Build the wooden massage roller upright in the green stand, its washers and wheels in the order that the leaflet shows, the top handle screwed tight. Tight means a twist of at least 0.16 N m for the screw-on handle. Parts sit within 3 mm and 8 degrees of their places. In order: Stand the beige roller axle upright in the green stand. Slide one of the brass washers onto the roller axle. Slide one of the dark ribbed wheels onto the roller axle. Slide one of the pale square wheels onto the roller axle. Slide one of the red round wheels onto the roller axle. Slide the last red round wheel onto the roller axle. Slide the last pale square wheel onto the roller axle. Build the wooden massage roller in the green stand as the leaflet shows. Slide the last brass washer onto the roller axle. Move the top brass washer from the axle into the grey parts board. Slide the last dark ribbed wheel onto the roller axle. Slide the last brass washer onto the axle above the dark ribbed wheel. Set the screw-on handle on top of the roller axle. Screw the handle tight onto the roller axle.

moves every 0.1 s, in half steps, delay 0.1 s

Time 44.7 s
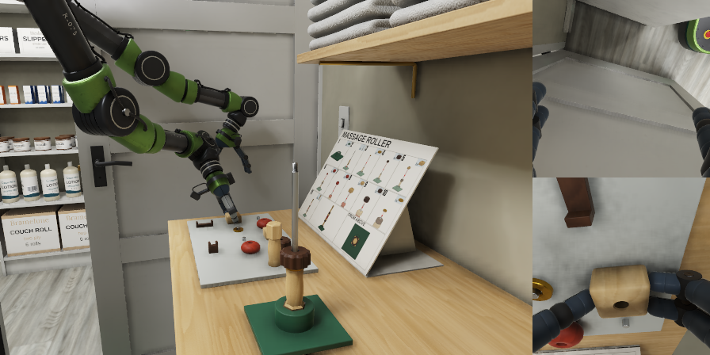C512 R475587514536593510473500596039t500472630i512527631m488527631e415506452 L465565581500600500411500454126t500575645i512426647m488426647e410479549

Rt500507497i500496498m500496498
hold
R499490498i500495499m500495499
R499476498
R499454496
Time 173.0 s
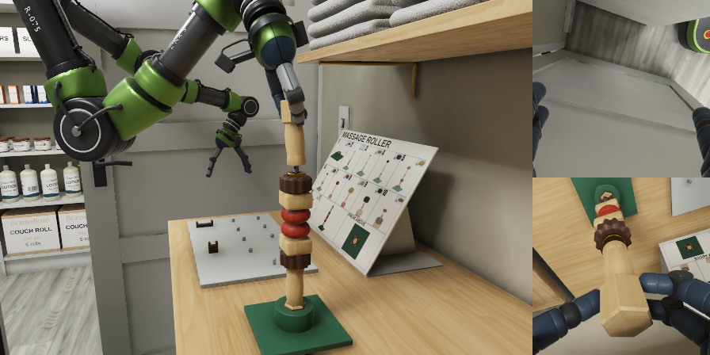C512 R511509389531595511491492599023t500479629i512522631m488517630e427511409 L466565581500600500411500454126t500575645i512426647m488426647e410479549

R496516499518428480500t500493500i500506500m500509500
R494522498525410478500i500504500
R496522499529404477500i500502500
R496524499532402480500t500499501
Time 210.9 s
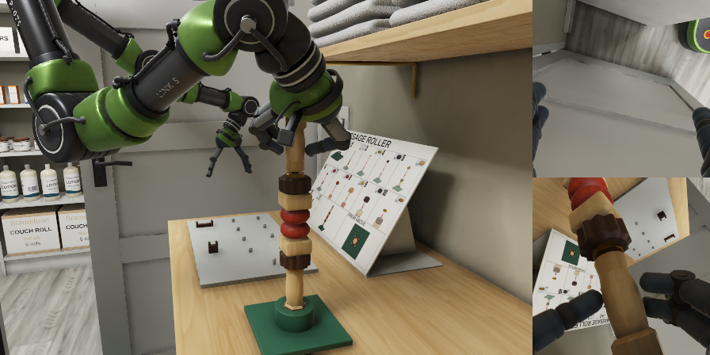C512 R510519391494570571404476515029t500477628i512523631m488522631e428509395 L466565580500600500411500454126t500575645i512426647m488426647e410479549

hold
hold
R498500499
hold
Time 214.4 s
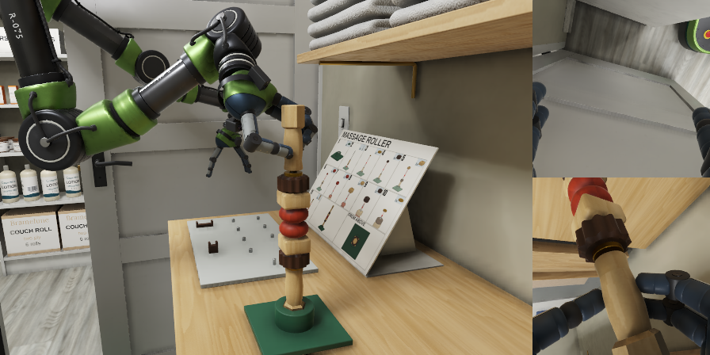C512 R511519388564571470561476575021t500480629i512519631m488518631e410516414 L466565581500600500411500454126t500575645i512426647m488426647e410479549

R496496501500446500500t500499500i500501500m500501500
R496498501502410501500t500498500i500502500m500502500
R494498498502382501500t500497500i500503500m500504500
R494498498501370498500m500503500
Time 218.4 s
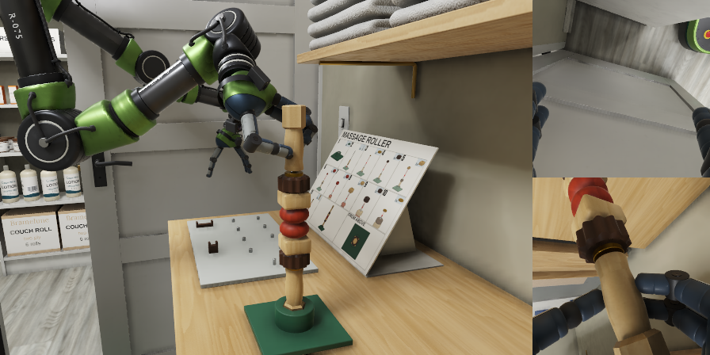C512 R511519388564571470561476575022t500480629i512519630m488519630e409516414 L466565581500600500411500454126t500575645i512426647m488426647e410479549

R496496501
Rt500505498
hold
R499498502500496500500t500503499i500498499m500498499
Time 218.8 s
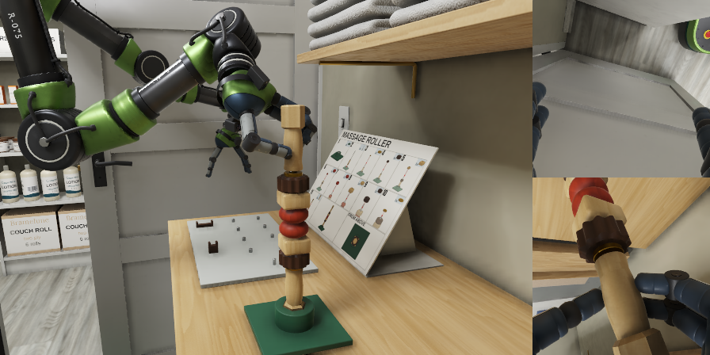C512 R511519388564571470562476575022t500479629i512519630m488519631e410516414 L466565581500600500411500454126t500575645i512426647m488426647e410479549

R498496501500490500500t500499500i500499500m500499500
R496496499500466500500t500498500i500502500m500502500
R496498499502428501500t500497500i500503500m500503500
R494500498502394501500
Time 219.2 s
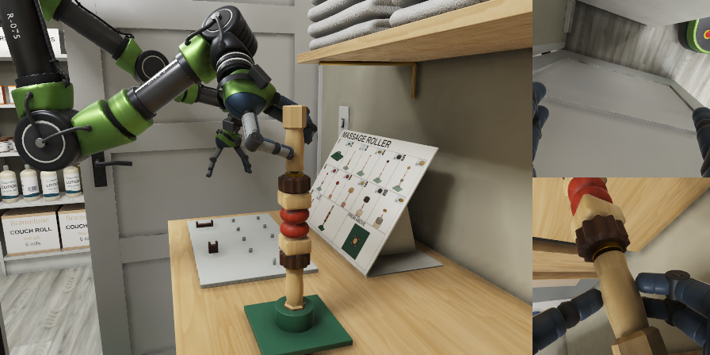C512 R512519389567571478552476582026t500477630i512520631m488520631e408516414 L466565581500600500411500454126t500575645i512426647m488426647e410479549

R494498500502374499500
R496498501501366498500
R498496499499364496500
R499496496500364494500
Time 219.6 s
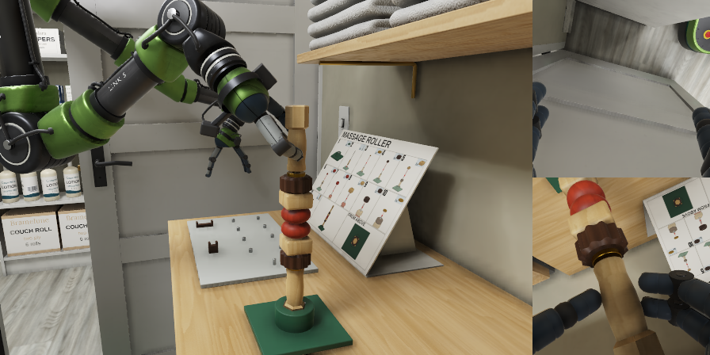C512 R511519391562572530483474595029t500476630i512522631m488522631e400516413 L465565581500600500411500454126t500575645i512426647m488426647e410479549

R499494496502364494500
R497494495501364496500i500501500m500501500
R497494497501362496500
R495494496501386496500
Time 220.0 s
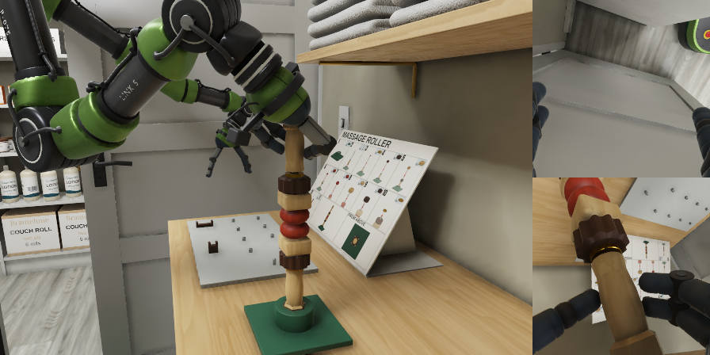C512 R511519391521571567419475553030t500476630i512522631m488522631e414514403 L466565581500600500411500454126t500575645i512426647m488426647e411478549

R495494496501430496500
hold
hold
R495496503
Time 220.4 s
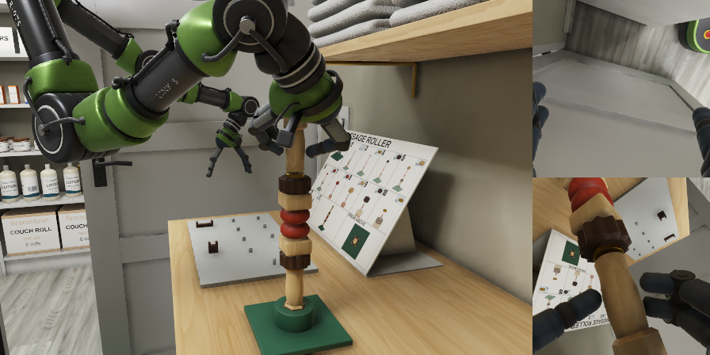C512 R510519390494570571404476515030t500476630i512523631m488523631e428509395 L466565580500600500411500454126t500575645i512426647m488426647e410479549

hold
hold
R500500500500506500500t500505500i500496500m500495500
R500500500500510500500i500495500
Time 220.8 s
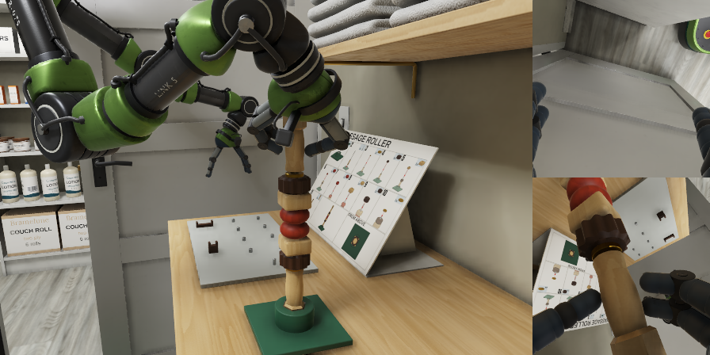C512 R510519391494570571404476516030t500476630i512523631m488523631e428509395 L466565581500600500411500454126t500575645i512426647m488426647e410479549

R498500501500516500500t500505500i500495500m500494500
R496498501500528500500t500501499i500500499m500499499
R495500503499564502500t500503498i500498499m500497498
R495500503499600502500t500506496i500496498m500496497
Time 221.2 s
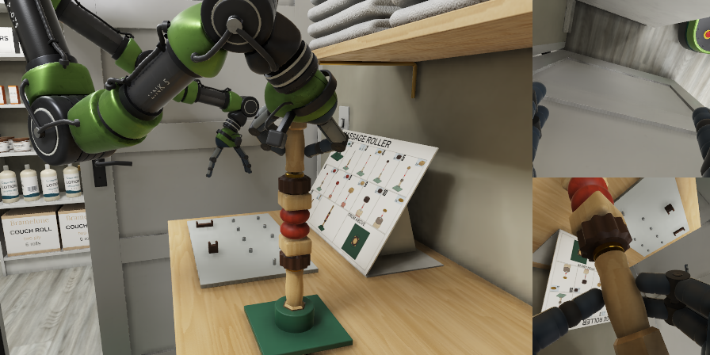C512 R510519391503570571407476528024t500479630i512520631m488519631e425510396 L466565580500600500411500454126t500575645i512426647m488426647e410479549

R495500503499626502500t500508496i500494498m500495497
R495498503498636499500m500496498
R495498503498638499500
R496498501498638499500
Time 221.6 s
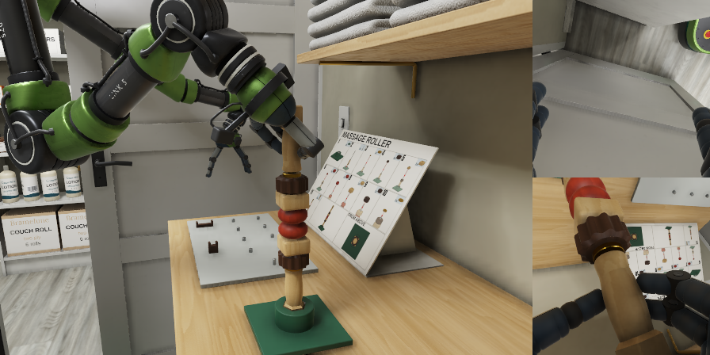C512 R511519391548571551451474583020t500481628i512520630m488517630e408516407 L465565580500600500411500454126t500575645i512426647m488426647e410479549

R498498499498638499500m500497499
R501496498497638497500i500493497
R501496498497626497500
R498496499499608498500
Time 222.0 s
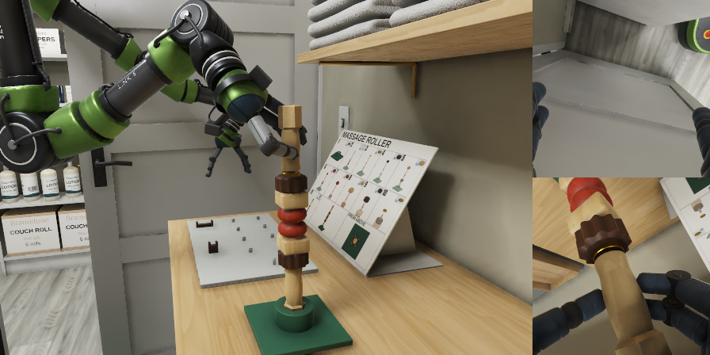C512 R511519389570571498527475593020t500481628i512520630m488517630e400517413 L465565581500600500411500454126t500575645i512426647m488426647e411478549

R498496499498570499500
R498496501499536502500
hold
hold
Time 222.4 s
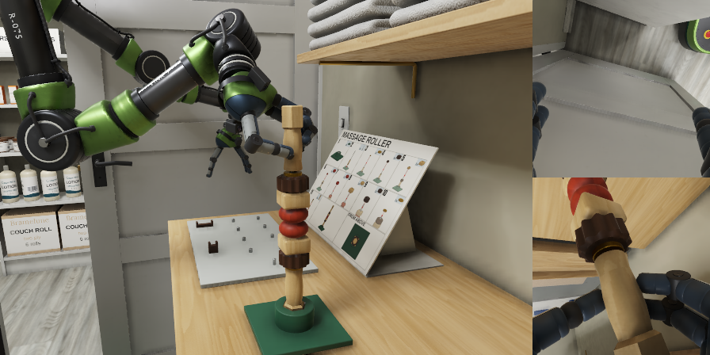C512 R512519388565570470561476575020t500481629i512520630m488517630e409516414 L466565581500600500411500454126t500575645i512426647m488426647e410479549

hold
Rt500503499i500495498m500499500
hold
R498494501
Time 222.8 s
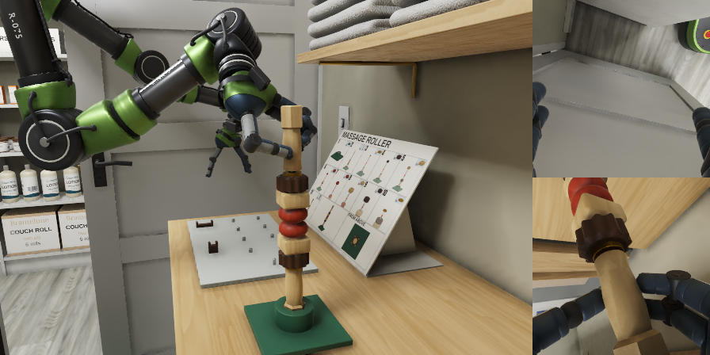C512 R511519388564571470562476575021t500480629i512520630m488517630e410516414 L466565581500600500411500454126t500575645i512426647m488426647e410479549

Rt500504498
hold
hold
R496496501501494498500t500503499i500496499
R496496501501480498500t500501500i500499500m500499500
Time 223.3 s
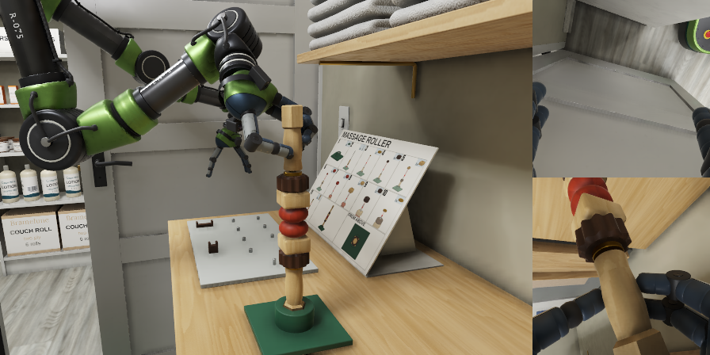C512 R512519389564571470562476575021t500480629i512520630m488517630e410516414 L466565581500600500411500454126t500575645i512426647m488426647e410479549

R496496499500446500500t500499500i500501500m500501500
R496498499502410501500t500498500i500502500m500502500
R496500499502382501500t500497500i500503500m500504500
R494498500501370498500i500502500
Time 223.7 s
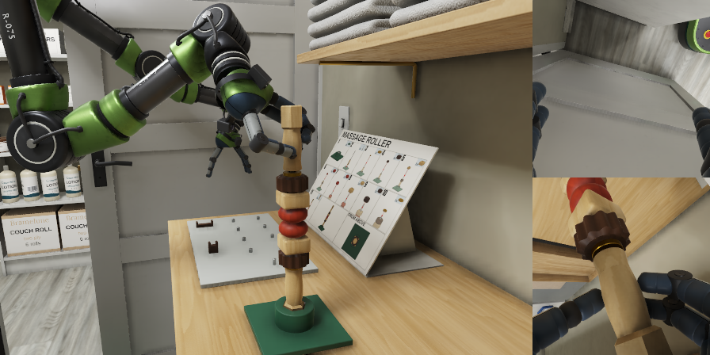C512 R512519389569571489539475589024t500479630i512522631m488518631e404516413 L466565581500600500411500454126t500575645i512426647m488426647e410479549

R496496499499366498500m500503500
R497496497499364496500i500500499
R499496496499364496500
R499496496501362496500m500501500
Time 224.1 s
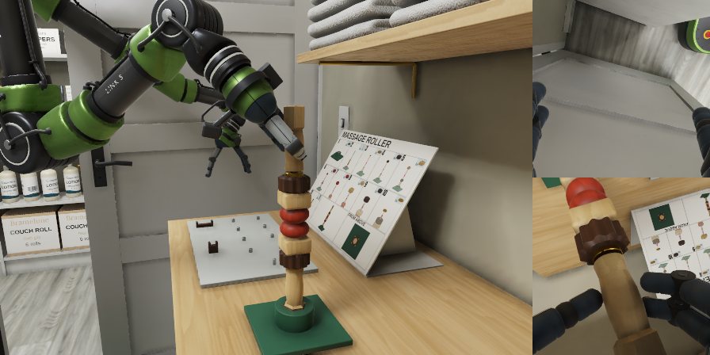C512 R511519391556572542464475590029t500476630i512523631m488522631e404516411 L465565581500600500411500454126t500575645i512426647m488426647e411478549

R497494495501362496500
R497494495501370496500
R495492496501408496500
hold
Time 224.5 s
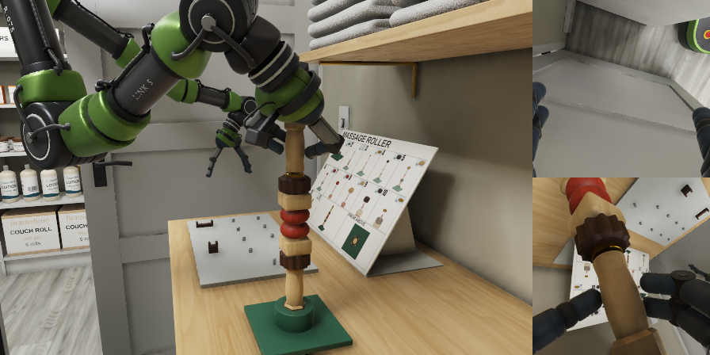C512 R510519391508571570410475535029t500476630i512523630m488523631e422511398 L466565580500600500411500454126t500575645i512426647m488426647e411478549

hold
hold
R496498501500500500500
hold
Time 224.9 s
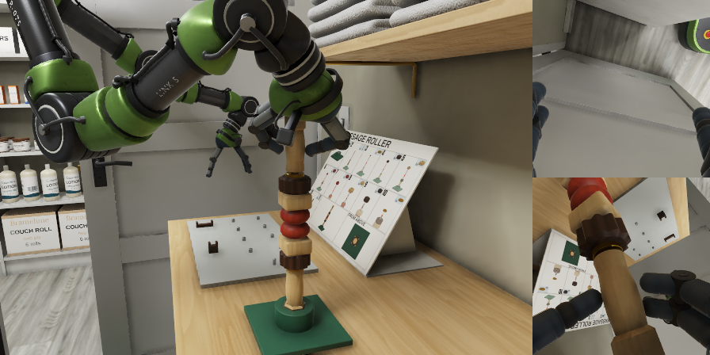C512 R510518391494571571404476516029t500476630i512523630m488523631e428509395 L466565581500600500411500454126t500575645i512426647m488426647e410479549

hold
hold
R498498501
hold
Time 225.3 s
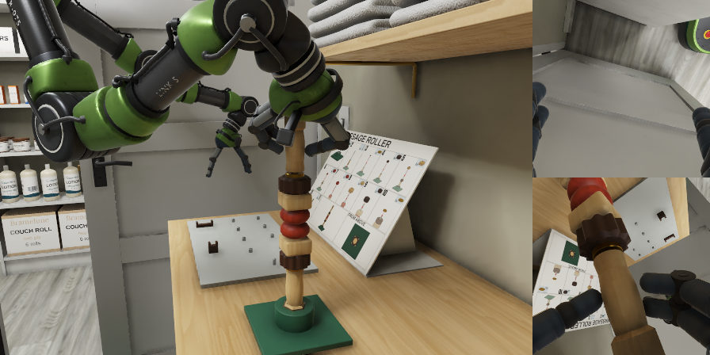C512 R510519391494570571404476516029t500476630i512523630m488523631e428509395 L466565580500600500411500454126t500575645i512426647m488426647e410479549

R495498503
hold
hold
hold
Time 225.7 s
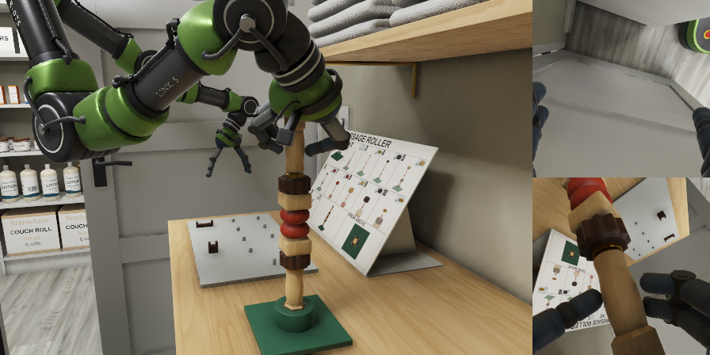C512 R510519391494570571404476516029t500476630i512523630m488523631e428509395 L466565580500600500411500454126t500575645i512426647m488426647e410479549

R498500499500504500500t500505500i500496501m500496500
R496500499500510500500m500495500
R496500499500516500500t500505500i500495500m500495500
R496498501500528500500t500501499i500499499m500499499
R495500503500562500500t500504497i500498498m500498498
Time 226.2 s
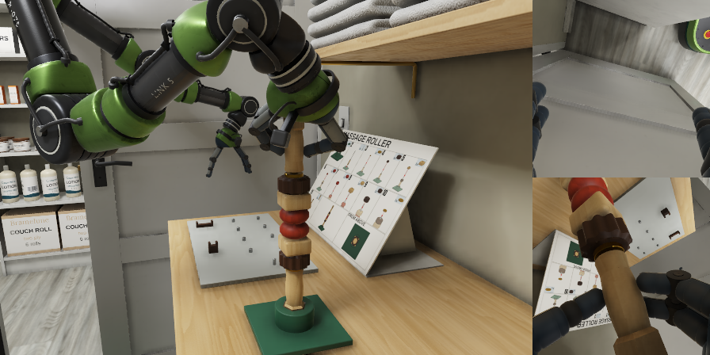C512 R510519391498570571406476522023t500479630i512520631m488520631e426510395 L466565580500600500411500454126t500575645i512426647m488426647e410479549

R495500503500600500500t500507496i500496498m500496497
R495500503500626500500t500508496i500495498m500495498
R495498503500636500500t500506497i500494498
R495498503498638499500
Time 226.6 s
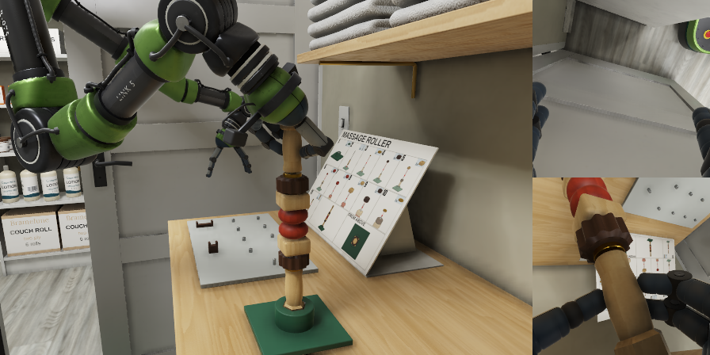C512 R511519391537571560434475571021t500481628i512521630m488519630e413515404 L466565580500600500411500454126t500575645i512426647m488426647e410479549

R498498501498640499500
R498498499498640499500
R499498498499638498500
R499496498497626497500
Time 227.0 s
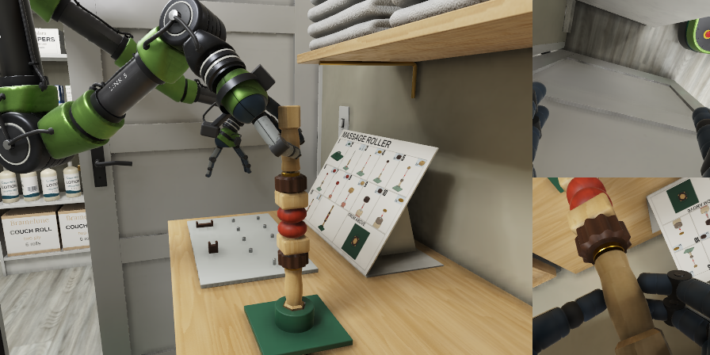C512 R511519390569571513508475596021t500482628i512521630m488518630e400517413 L465565581500600500411500454126t500575645i512426647m488426647e411478549

R498496499496608499500
R500496500498570499500
R499496502500536500500
hold
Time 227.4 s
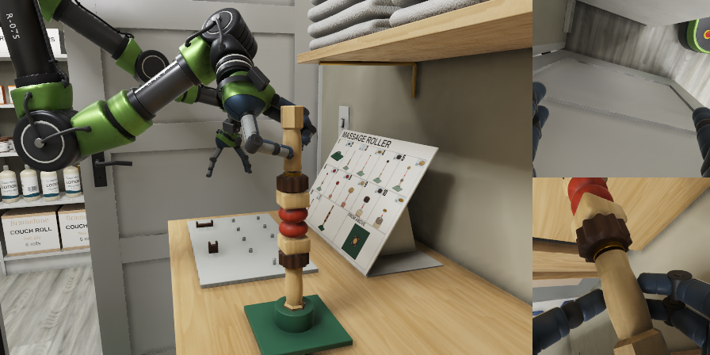C512 R511519388565570472559476577021t500481628i512521630m488518630e408516414 L466565581500600500411500454126t500575645i512426647m488426647e411478549

hold
hold
hold
hold
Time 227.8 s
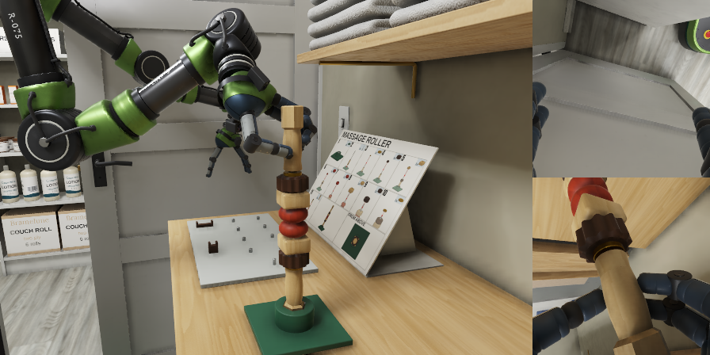C512 R511519389564570470561475575021t500481628i512521630m488518630e409516414 L466565581500600500411500454126t500575645i512426647m488426647e410479549

R498496499
hold
hold
hold
R496496499500494500500t500504499i500495499m500498499
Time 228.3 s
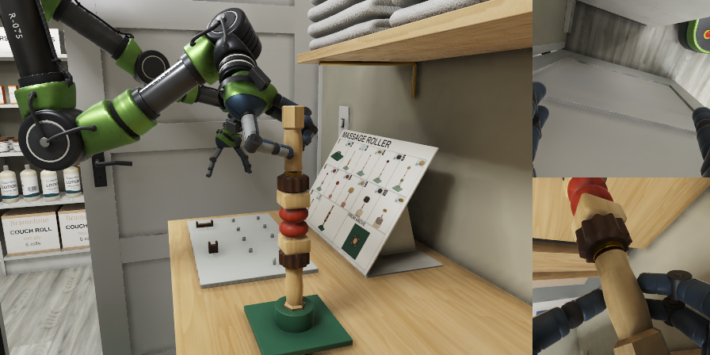C512 R512519389564571470561476575021t500481628i512521630m488518630e410516414 L466565581500600500411500454126t500575645i512426647m488426647e410479549

R496496501500482500500t500501500i500498500m500499500
R496496501500448500500t500499500i500501500m500501500
R496498501500412500500t500498500i500502500m500502500
R494498498500386500500t500497499i500503499m500503499
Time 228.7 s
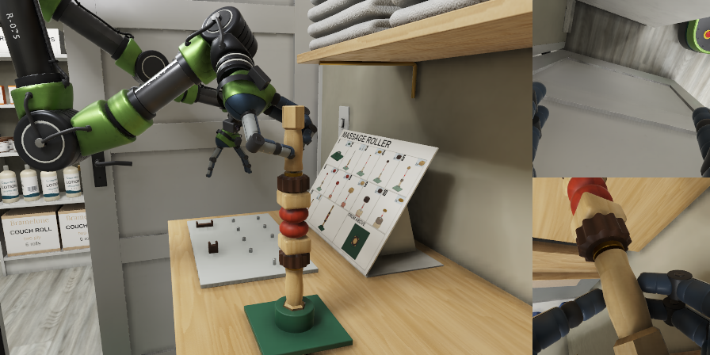C512 R512519389567571478552476582022t500480629i512521631m488518631e407516414 L466565581500600500411500454126t500575645i512426647m488426647e410479549

R494498498500374500500
R496498499501370498500m500502500
R499498498501368496500i500499500m500502500
R499496496501368496500
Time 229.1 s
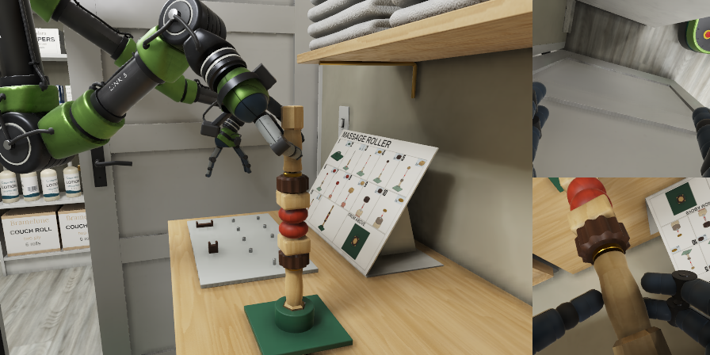C512 R511519390564572528486475596028t500477628i512524630m488521630e401516412 L465565581500600500411500454126t500575645i512426647m488426647e410479549

R499496496499368496500
R497494495499368496500
R497494497501376496500
R495492496501412496500
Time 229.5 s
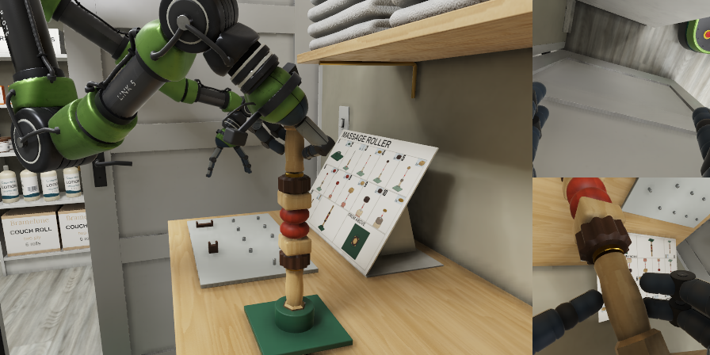C512 R511519391525571566422475557028t500477628i512523630m488523630e416514403 L466565581500600500411500454126t500575645i512426647m488426647e411478549

R494494498501454498500t500500501
hold
Rt500499501
hold
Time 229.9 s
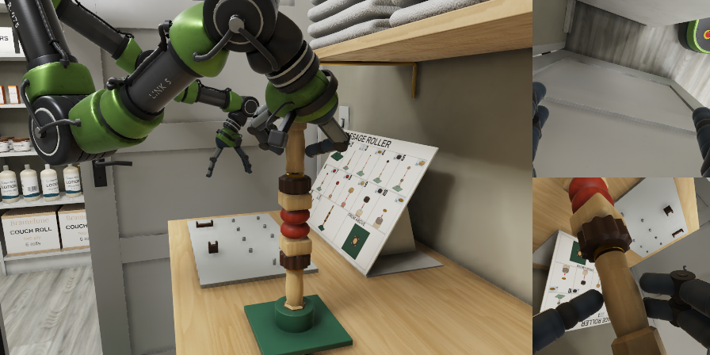C512 R510519390499571571406476523028t500477629i512523630m488523630e426510396 L466565580500600500411500454126t500575645i512426647m488426647e410479549

hold
hold
R500500500
R498502499
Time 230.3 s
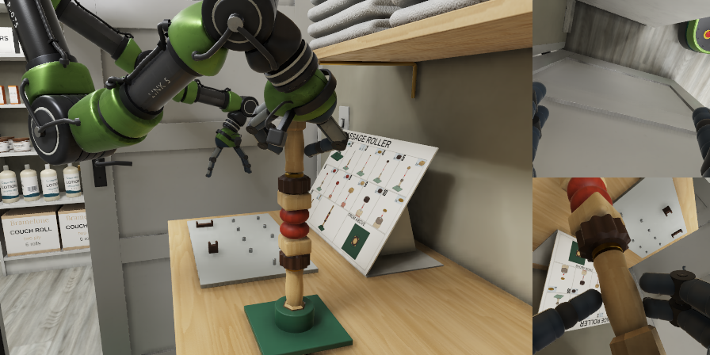C512 R510519391499571571406476523029t500476629i512523630m488523630e426510396 L466565581500600500411500454126t500575645i512426647m488426647e410479549

hold
hold
hold
R496496501500504500500t500504500i500496500m500497500
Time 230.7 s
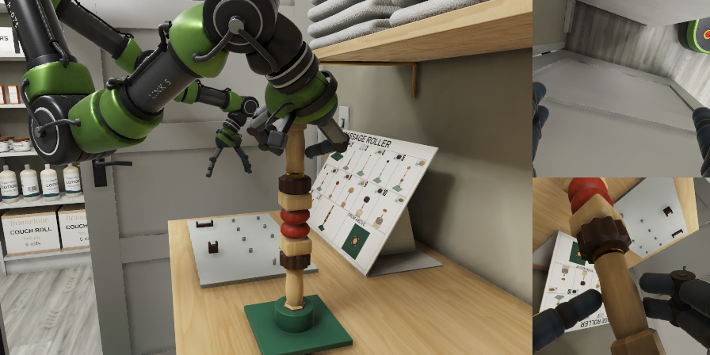C512 R510519391499571571406476523029t500476629i512523630m488523630e426510396 L466565580500600500411500454126t500575645i512426647m488426647e410479549

R496496501500510500500t500505500m500496500
R496496501500518500500t500505500i500495501m500496501
R498498501500528500500t500499500i500498501m500501501
R497498503500560500500t500503498i500499499m500499499
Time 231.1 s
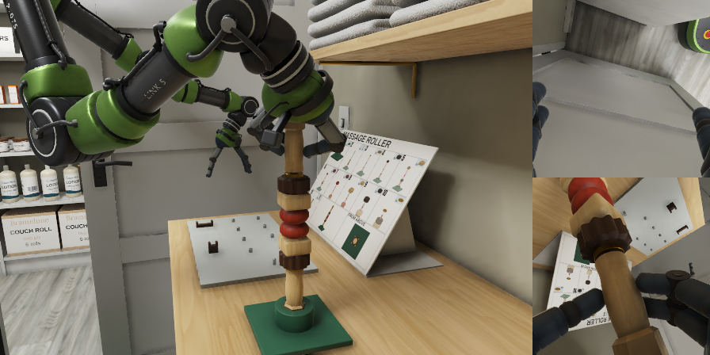C512 R510519391504571571408476529024t500479630i512520631m488521631e424511397 L466565580500600500411500454126t500575645i512426647m488426647e410479549

R495500503500594500500t500506497i500497498m500496498
R493500502500618500500t500508495i500496497m500495497
R493498502500626500500t500507496
R495498503498628499500t500507497i500495498m500495498
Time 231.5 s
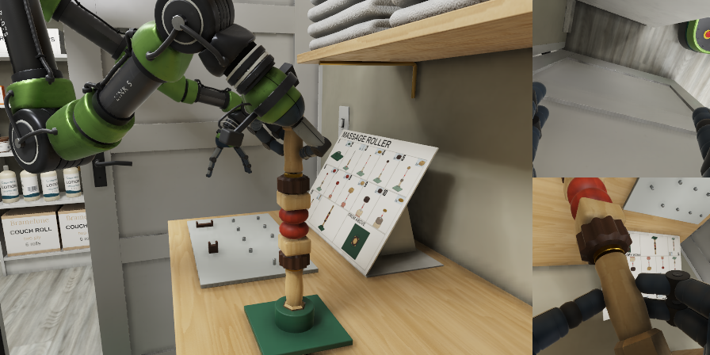C512 R511520390540571558437475574022t500480628i512519630m488520630e412515405 L466565580500600500411500454126t500575645i512426647m488426647e410479549

R498496501498628499500t500506498
R500496500499630498500
R501496498499628498500
R501496498499618498500
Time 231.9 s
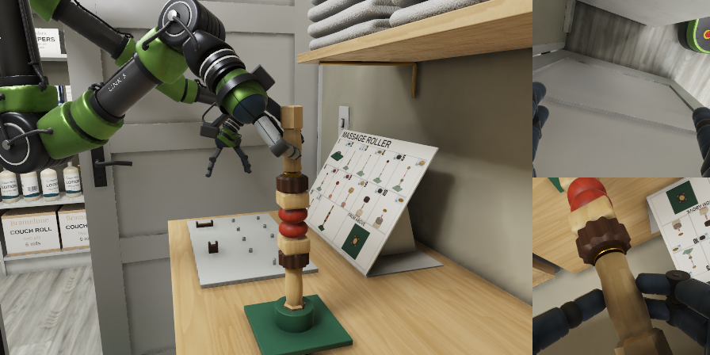C512 R511519390569571514506475597022t500481629i512519630m488520630e399517413 L465565581500600500411500454126t500575645i512426647m488426647e411478549

R498496499498602499500
R498496501498566499500
hold
R496496501500510500500
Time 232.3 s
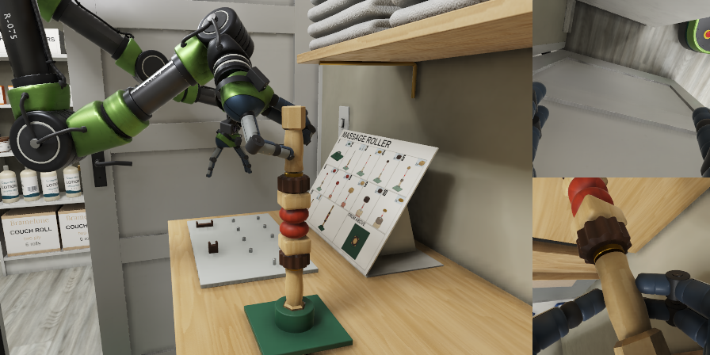C512 R511519389567570475555476580022t500480629i512519630m488520630e406516414 L466565581500600500411500454126t500575645i512426647m488426647e411478549

hold
hold
hold
R499494502500494500500t500505498i500496499m500497499
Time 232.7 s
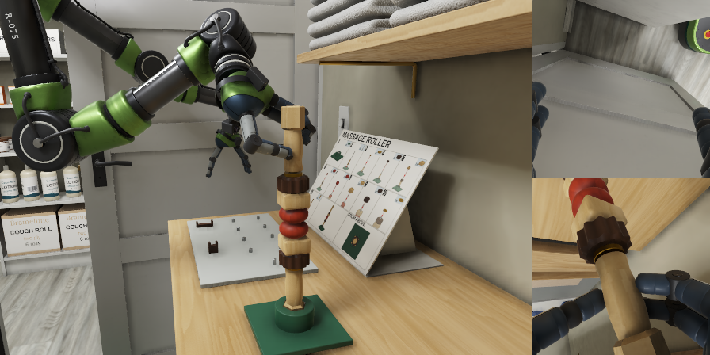C512 R511519388566570474557476579022t500480629i512519630m488520630e407516414 L466565580500600500411500454126t500575645i512426647m488426647e410479549

R499492502500488500500t500502500i500499500m500499500
R498492499500482500500t500499500i500501500m500501500
R496490499502474501500t500498500i500502500m500502500
R494486498502444501500t500497499i500503499m500503499
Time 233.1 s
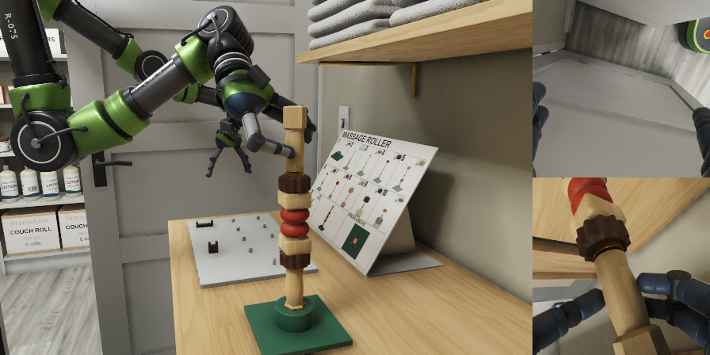C512 R512519389568570479551476583025t500479630i512521630m488521631e407516414 L466565581500600500411500454126t500575645i512426647m488426647e410479549

R496480499502410501500t500496499i500504499m500504499
R496474499500384500500t500494500i500506500m500506500
R497470497499376498500t500495500
R497470497499374496500
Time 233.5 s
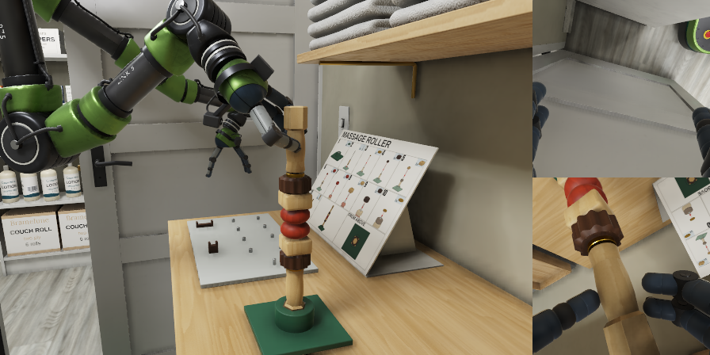C512 R511516390568572518502475597035t500474629i512525630m488526630e402516413 L465565581500600500411500454126t500575645i512426647m488426647e410479549

R499470498499372496500
R499468498499372496500
R498468499499378496500
R496476499501414498500
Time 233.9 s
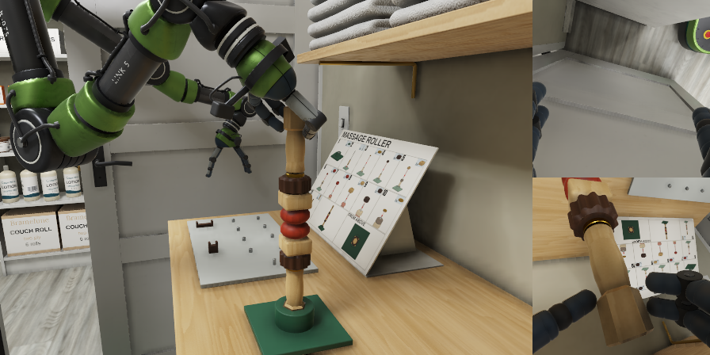C512 R511511391538571560434475571039t500471629i512527630m488528631e412515405 L466565581500600500411500454126t500575645i512426647m488426647e411478549

R494486498501454498500
hold
R493496502
hold
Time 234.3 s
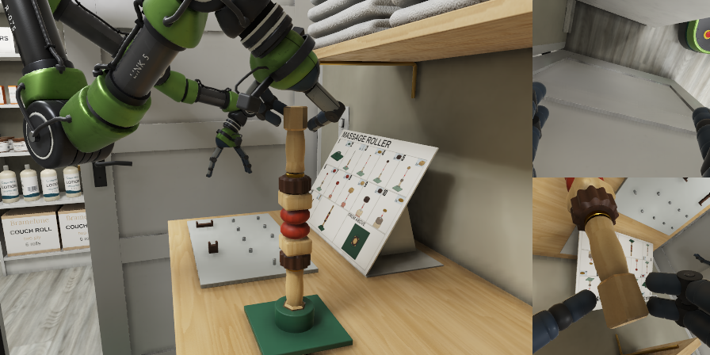C512 R510509390520571568416476549039t500471629i512527630m488528631e422512398 L466565580500600500411500454126t500575645i512426647m488426647e410479549

hold
hold
R500500500500502500500t500505500i500496500m500495500
R498500499500504500500
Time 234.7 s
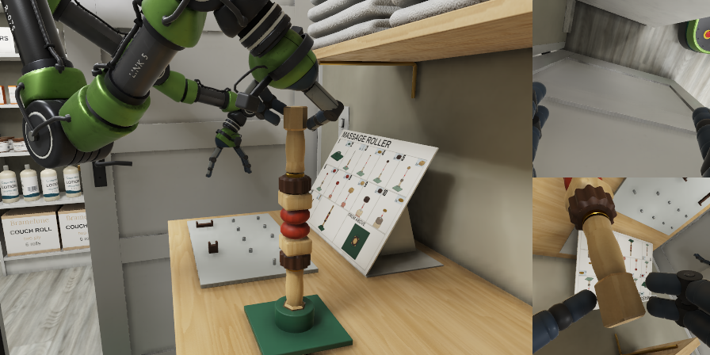C512 R510509391520570568416476549039t500472629i512527630m488528631e422512398 L466565581500600500411500454126t500575645i512426647m488426647e410479549

R498500501500506500500i500496500m500495500
Rt500505500i500496500m500495500
R496498501500504500500t500500501i500496501m500500499
R496498501500504500500t500499500i500496500m500501499
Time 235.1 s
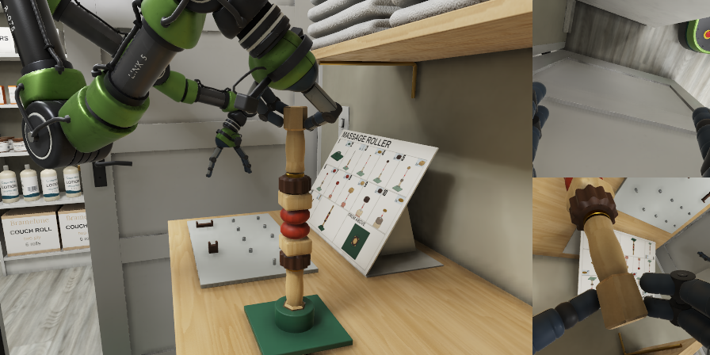C512 R511509391522570568418476552029t500477629i512522630m488523631e421512399 L466565580500600500411500454126t500575645i512426647m488426647e410479549

R498498501500506500500i500495500
R498498501500512500500i500495500
R498498501500534500500t500501499i500501500
R496500501500560500500t500508497i500497498m500496499
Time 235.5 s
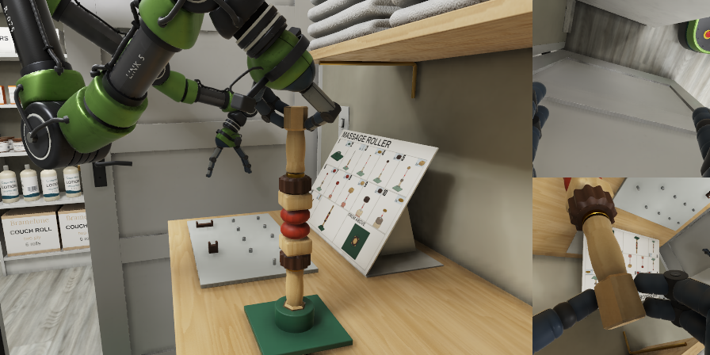C512 R511509391525571566421476556029t500475630i512518631m488524630e420512399 L466565580500600500411500454126t500575645i512426647m488426647e410479549

R496500501500576500500t500513493i500493496m500491497
R496498501500584500500t500515492i500489495m500489496
R496498501500584500500i500488494
R498496501498584499500t500513494i500487494m500491496
